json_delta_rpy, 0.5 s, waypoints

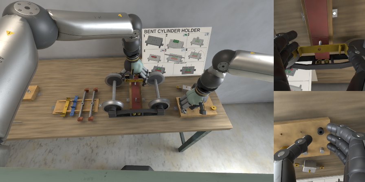R 462 -260 73, 0 6 -100, -7 100 6, 28, tips 0 -24 145, 23 22 146, 0 22 146, -23 22 146. L 596 22 130, -2 -5 -100, 13 99 -5, 98, tips 0 65 144, 23 -50 147, 0 -50 147, -23 -62 145. Base. Head 1 54. Camera 129 0 676, 58 1 -81, 2 -100 0

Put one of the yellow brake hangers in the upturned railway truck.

{"right": {"position": {"x": 0.0, "y": 0.0, "z": -0.2}, "rotation": {"roll": -0.1, "pitch": 0.0, "yaw": 0.0}, "grip": 0.23, "thumb": {"thumb_x": 0.0, "thumb_y": -1.0, "thumb_z": 0.0}, "index": {"index_x": 0.0, "index_y": 0.0, "index_z": 0.3}, "middle": {"middle_x": 0.0, "middle_y": 0.0, "middle_z": 0.3}, "ring": {"ring_x": 0.0, "ring_y": 0.0, "ring_z": 0.3}}, "left": {"position": {"x": -4.0, "y": -0.1, "z": -4.0}, "rotation": {"roll": 1.4, "pitch": -4.2, "yaw": 1.3}, "grip": 0.65, "thumb": {"thumb_x": 0.0, "thumb_y": -6.1, "thumb_z": 1.2}, "index": {"index_x": 0.0, "index_y": 0.3, "index_z": 0.0}, "middle": {"middle_x": 0.0, "middle_y": -0.3, "middle_z": 0.0}, "ring": {"ring_x": 0.0, "ring_y": 9.1, "ring_z": 1.2}}, "base": {"forward": -0.1, "left": 0.0, "turn_left": 0.0}, "head": {"pan": 0.1, "tilt": 0.0}}
